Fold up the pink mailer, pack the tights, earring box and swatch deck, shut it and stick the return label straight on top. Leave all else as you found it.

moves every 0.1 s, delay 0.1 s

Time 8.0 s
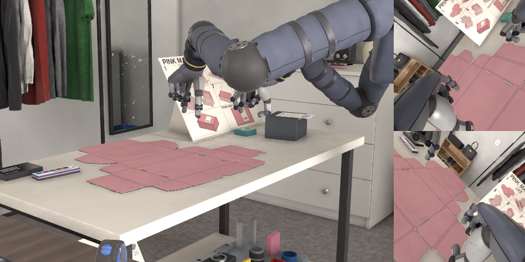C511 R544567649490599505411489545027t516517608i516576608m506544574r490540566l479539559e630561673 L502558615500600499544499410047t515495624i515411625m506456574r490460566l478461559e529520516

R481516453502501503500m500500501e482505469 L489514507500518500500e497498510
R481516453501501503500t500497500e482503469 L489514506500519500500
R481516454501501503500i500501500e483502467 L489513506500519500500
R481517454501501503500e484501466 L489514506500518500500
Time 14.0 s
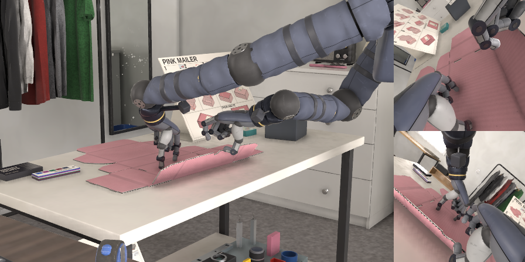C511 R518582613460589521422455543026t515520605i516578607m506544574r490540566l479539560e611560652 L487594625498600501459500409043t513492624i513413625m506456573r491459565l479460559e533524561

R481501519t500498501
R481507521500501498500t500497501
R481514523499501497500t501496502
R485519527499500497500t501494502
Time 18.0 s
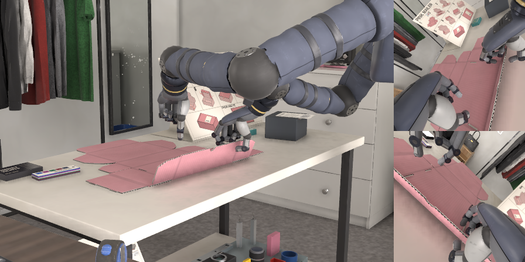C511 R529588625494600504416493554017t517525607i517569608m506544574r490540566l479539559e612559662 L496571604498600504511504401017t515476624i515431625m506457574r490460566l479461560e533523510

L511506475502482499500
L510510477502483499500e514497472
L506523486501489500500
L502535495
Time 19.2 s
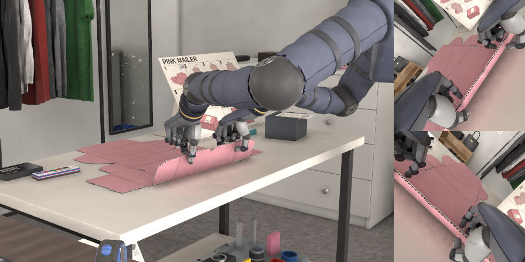C511 R529588625494600504416493554010t517529607i517565608m506543574r490540566l479539559e612559662 L500583593497600506537507407011t516472624i515434625m506457574r490460566l479461560e541525495

Rt501502500i501495500 Lt499497500i500505500
Rt500502500i500495500 Lt499497500i500505500
Rt500503500i500495500 Li500505500
Rt500504500i500495500 Lt500497500i501505500
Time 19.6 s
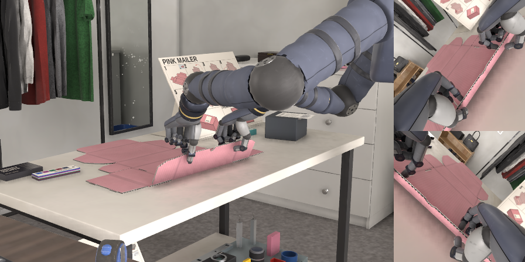C511 R529588625494600504416493554005t517531607i518559608m506543574r490540566l479539559e612559662 L500583593497600506537507407004t515468624i516441626m506457574r490460566l479461560e541525495

Rt500504500i501495500 Lt500497500i501505500
Rt500504500i501495500 Lt500496500i501505500
Ri501496499 Lt500496500i500505499
Rt500501498i500497498 Lt501496499i501506498
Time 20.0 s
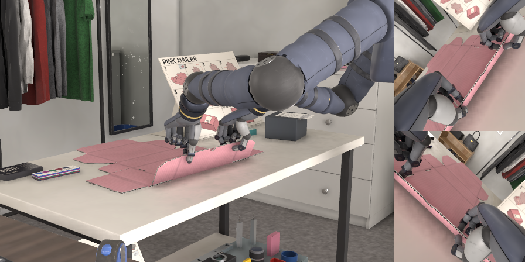C511 R529588625494600504416492554000t517535607i519554609m506543574r490540566l479539559e612559662 L500583593497600506537507407000t515466624i516445626m506457574r490460566l479461560e541525495

Rt501509494i502490493m500500498r500500497l500500499 Lt502482493i503519491m500500497r500500498l500499498
Rt502516489i503484488m500500497l500500497 Lt503470486i506529484r500500497l501500497
Rt503518488i504483487m500500497r500500497 Lt503467483i505533480m500500497l501499497
Rt503519489i504483488m500500497r500500497l501500497 Lt502467483m500500497r500500497l501499497
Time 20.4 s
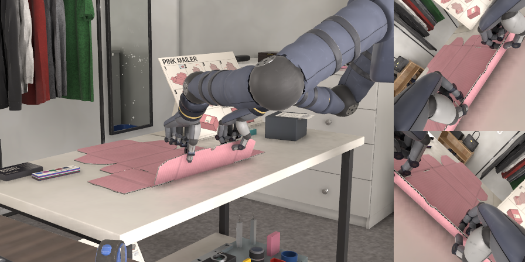C511 R529588625494600504416492554000t518536605i519552607m506543572r490540564l479539558e612559662 L500583593497600507537507407000t518463624i520449625m506457572r490460564l479461558e541525495

R500501499499500499500t502518490m500500497r500500497 Lm500500497r500500497
Rm500500497r500500497l500501498 Lt502469484m500500497l500500498
Ri504483488m500500497r500500497l500500498 Lm500500497r500500497l500500498
hold
Rm500500497r500501497l500501498 Lm500500497r500499497l500499498
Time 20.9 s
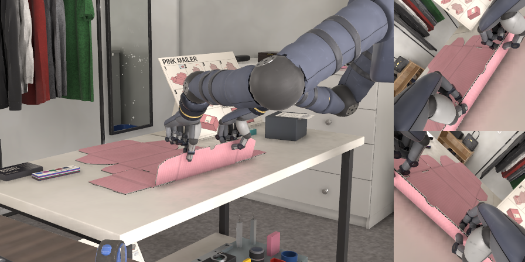C511 R529587625494600504417493555000t518537605i519552607m506544568r490540560l479540554e612559662 L500582593497600507537507407000t517462623i517449625m506456567r490460559l479460554e541525495

hold
Rm500500497l500501498 Lm500500497l500499498
Rm500500497r499501499l500501499 Lm500499498r499499499
hold
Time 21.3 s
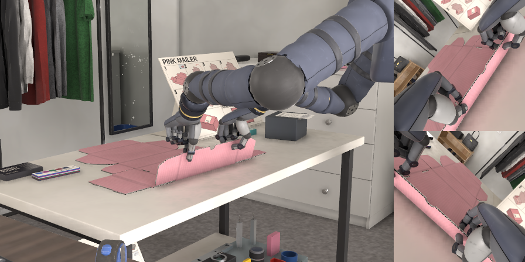C511 R529587625494600504417493555000t518537605i519552607m507544565r490541557l479541552e612559662 L500582593497600507537507407000t517462623i517449625m506456564r490459557l478459552e541525495

hold
R503502500500498499500m500501499r500502499 L505502499499498500500m500499499r500499499
R507502502500495499500 L511502498499496500500
R512502504500492499500 L521502498500494499500
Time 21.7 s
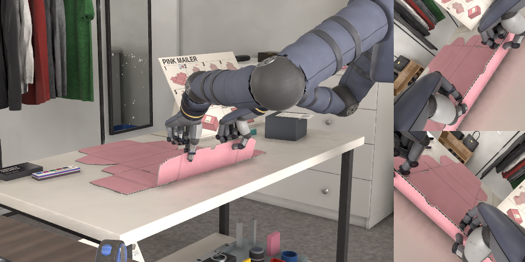C511 R529587626494600504416493554000t518537605i519552607m507545563r490542556l478542551e613559663 L501582593497600506539507408000t517462623i517449625m506455563r490458556l478459551e541525495

R516502506500490499500e515499522 L529502497500491499500
R519502508500487499500 L535503497499488500500
R520502509500486499500 L537502498499487500500
R519502508499487499500 L535502499500488500500
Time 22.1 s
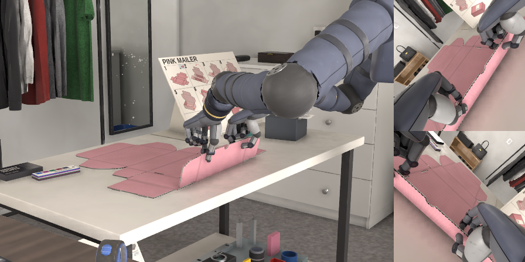C511 R536587628493600503409492540000t518537605i519552607m507545562r490543556l478542551e618558671 L514582592496600506552507415000t517462623i517449625m506455563r490457556l478459551e546528491

R517502507499488499500 L531502499500489499500
R512502505500491499500 L523502499499491499500
R507502503500494499500t501513493i503486491 L514502500499495500500t500476489i505525487
R504503502t500505498i501495497 L507502500500498500500t500492497i502509496
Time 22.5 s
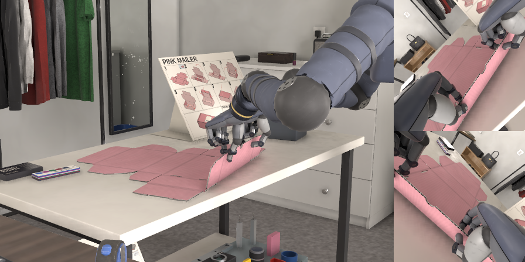C511 R542587631492600502404492526000t518537605i519552607m507545562r490543556l478542551e626556679 L525582591495600505565507424000t517462623i517449625m506455563r490457556l478459551e551533489

Rt500499500i500501500 Lt500501500i500499500
Rt500498500i500502500 Lt500502500i500498500
R500502501t500496501i499504500 Lt500503500i499497500
Rt500496501i499504500 Lt500503500i499497500
